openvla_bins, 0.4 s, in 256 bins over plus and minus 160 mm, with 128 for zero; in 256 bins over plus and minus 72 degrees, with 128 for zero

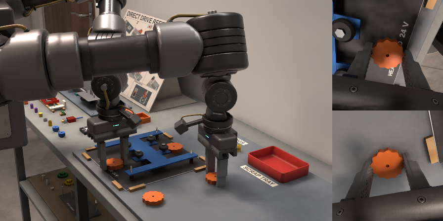R 116 155 1194, 0 93 36, -36 -33 87, 46. L -130 127 1257, 1 94 35, -86 19 -48, 46. Camera 1456, -1 -93 -36

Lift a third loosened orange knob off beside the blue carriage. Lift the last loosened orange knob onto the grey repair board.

128 128 128 128 128 128 134 128 127 128 128 128 128 134
